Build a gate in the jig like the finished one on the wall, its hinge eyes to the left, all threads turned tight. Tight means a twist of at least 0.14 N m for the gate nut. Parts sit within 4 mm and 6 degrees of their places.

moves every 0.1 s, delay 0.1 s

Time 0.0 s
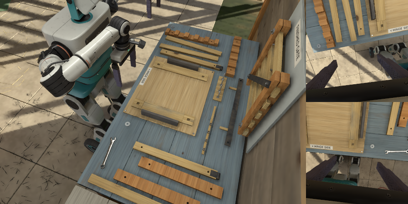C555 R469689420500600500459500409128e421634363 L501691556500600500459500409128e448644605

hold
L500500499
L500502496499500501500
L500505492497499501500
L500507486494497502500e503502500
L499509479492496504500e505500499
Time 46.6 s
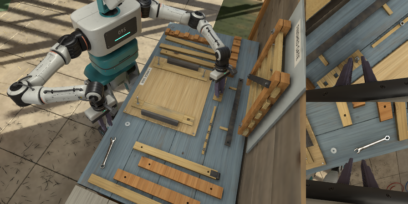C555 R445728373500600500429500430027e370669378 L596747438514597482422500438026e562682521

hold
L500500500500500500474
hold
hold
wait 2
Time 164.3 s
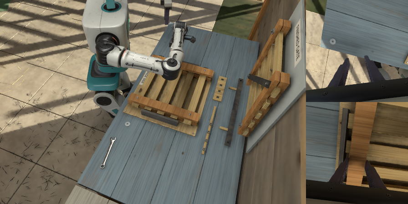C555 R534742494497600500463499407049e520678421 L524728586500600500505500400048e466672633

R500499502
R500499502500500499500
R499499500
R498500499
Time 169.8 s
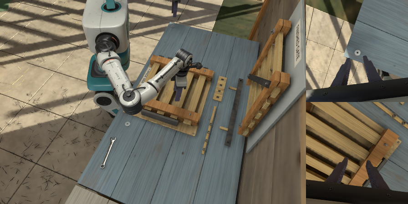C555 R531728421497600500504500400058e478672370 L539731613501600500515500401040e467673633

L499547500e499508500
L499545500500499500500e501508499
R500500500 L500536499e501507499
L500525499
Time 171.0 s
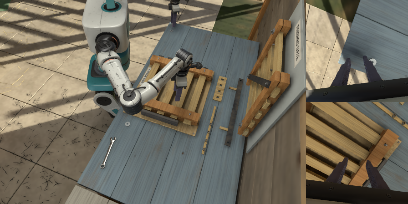C555 R531728421497600500504500400058e478672370 L539750613500600500515500401040e466677633

L498456490
L497463489500501501500
L498479493
L499493497
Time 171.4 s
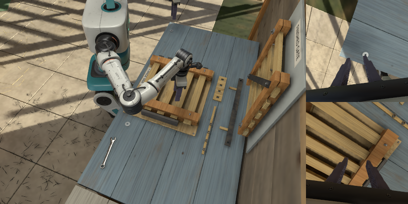C555 R531728421497600500504500400058e478672370 L538734609500600500515500401040e467673633

L500500499
hold
hold
hold
L498513494
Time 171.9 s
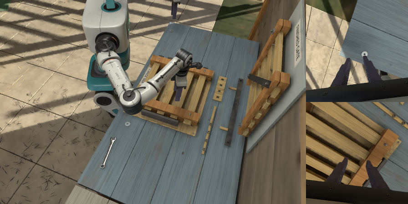C555 R531728421497600500504500400058e478672370 L538732608499600500515500401040e467673633

L497526487
L496533484
L496536483
L496534487e501507499
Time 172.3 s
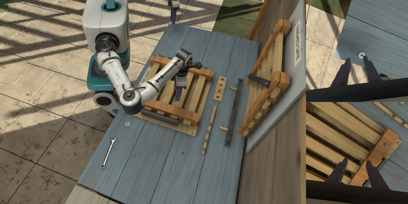C555 R531728421497600500504500400058e478672370 L537741604499600500514500401040e468676633

L498530492e502503499
L499523496e501505499
L500517499e499505500
L500509500
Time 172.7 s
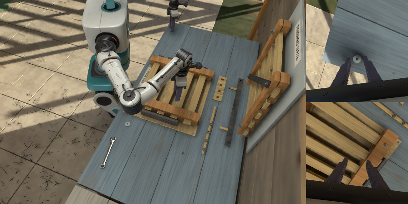C555 R531728421497600500504500400058e478672370 L535755600499600500514500401040e469678632

hold
hold
L500501500500500500476
hold
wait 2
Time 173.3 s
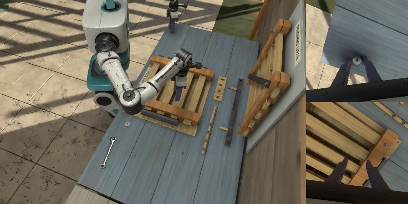C555 R531728421498600500504500400058e478672370 L535757600500600500515500401040e469679632

hold
hold
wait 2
L501491499
L504481497
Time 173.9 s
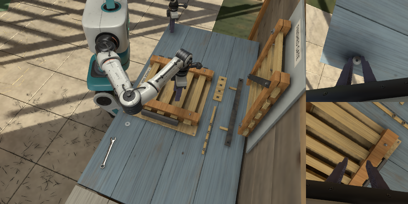C555 R531728421498600500504500400058e478672370 L536757600500600500515500401025e469679632

L514476487
L525476476500499500500
L533479469
L535481466500499500500
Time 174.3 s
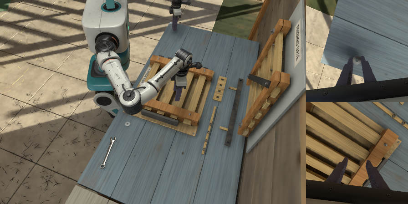C555 R531728421498600500504500400058e478672370 L542747594500600500515500401025e475678629

L536482466
L536482466500499499500e537492470
L536483466
L535483466500499499500
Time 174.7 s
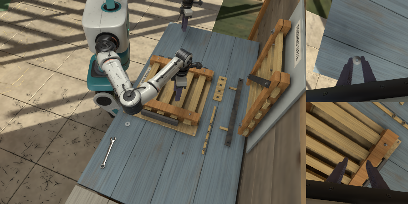C555 R531728421498600500504500400058e478672370 L557739579499600500517500401025e493676616

L532485469500499499500
L527487474
L515492485
L505497496
